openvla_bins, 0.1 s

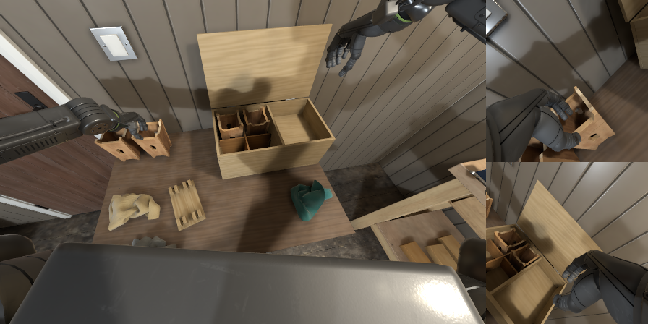R 230 -232 397, 0 54 84, -35 -79 50, 30, tips 13 18 104, 17 61 105, 4 61 105, -11 61 102, -23 63 92. L -372 -108 597, 0 50 87, 9 87 -49, 30, tips 13 -18 105, 20 -61 105, 6 -61 105, -9 -34 56, -18 -33 50. Base. Head 3 57. Camera 612, 0 -54 -84

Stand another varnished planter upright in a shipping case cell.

128 128 128 128 128 128 96 128 128 128 128 128 128 128 128 128 128 128 128 128 128 128 128 130 132 128 128 128 94 128 128 128 128 128 128 128 128 128 128 128 128 128 128 128 128 128 128 128 128
